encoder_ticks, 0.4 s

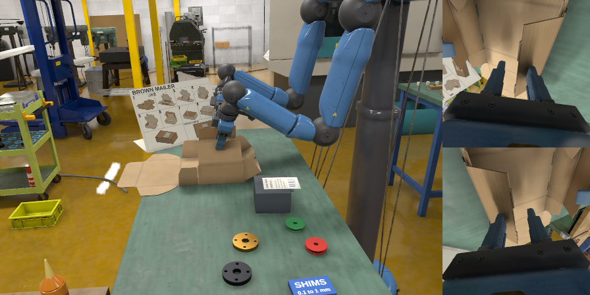R joints -6 6 116 23 -104 12, 488 -90 154, 22 40 -89, -10 92 39, 40. L joints -8 6 116 22 -104 13, 488 80 153, 22 -40 -89, 9 92 -39, 40. Torso joints 762. Base. Camera 521 1251 616, -3 -92 -38, -100 5 -4
1982,2111,3369,2309,861,2182,40,1963,2111,3367,2298,869,2200,40,762,0,0,2048

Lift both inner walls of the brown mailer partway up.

2172,2109,3340,2376,818,2017,50,2156,2103,3345,2374,827,2035,50,762,0,0,2048
